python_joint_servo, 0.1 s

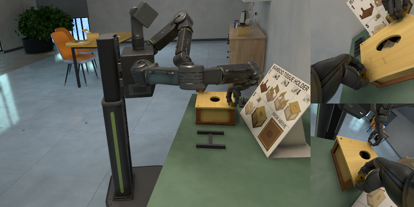R joints 105 57 -110 86 136 -80 -87, 487 -256 111, 0 0 -100, -34 94 0, 20, tips 13 24 105, 20 58 105, 5 57 106, -9 34 55, -18 33 50. L joints 130 5 -116 129 77 -71 130, 373 -30 112, 0 0 -100, -100 -8 0, 17, tips 13 -25 104, 20 -54 105, 6 -55 105, -8 -33 53, -17 -33 48. Torso joints 595. Base. Camera 112 -1396 592, 1 93 -37, 100 -3 -6
right.servo_j([1.837, 0.987, -1.912, 1.502, 2.374, -1.398, -1.526])
right.gripper.move(0.020)
right.move_thumb(0.013, 0.024, 0.105)
right.move_index(0.020, 0.058, 0.105)
right.move_middle(0.005, 0.057, 0.106)
right.move_ring(-0.009, 0.034, 0.055)
right.move_little(-0.018, 0.033, 0.050)
left.servo_j([2.264, 0.080, -2.020, 2.257, 1.341, -1.239, 2.270])
left.gripper.move(0.017)
left.move_thumb(0.013, -0.025, 0.104)
left.move_index(0.020, -0.054, 0.105)
left.move_middle(0.006, -0.055, 0.105)
left.move_ring(-0.008, -0.033, 0.053)
left.move_little(-0.017, -0.033, 0.048)
torso.move(0.595)
base.move(0.000, 0.000, 0.000)

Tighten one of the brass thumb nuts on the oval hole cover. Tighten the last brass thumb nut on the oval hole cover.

right.servo_j([1.846, 1.016, -1.917, 1.537, 2.364, -1.344, -1.449])
right.gripper.move(0.017)
right.move_thumb(0.013, 0.027, 0.104)
right.move_index(0.020, 0.055, 0.105)
right.move_middle(0.005, 0.055, 0.105)
left.servo_j([2.264, 0.112, -2.028, 2.282, 1.293, -1.201, 2.206])
left.gripper.move(0.002)
left.move_thumb(0.013, -0.036, 0.101)
left.move_index(0.020, -0.049, 0.104)
left.move_middle(0.005, -0.046, 0.102)
left.move_ring(-0.008, -0.033, 0.051)
left.move_little(-0.017, -0.033, 0.046)
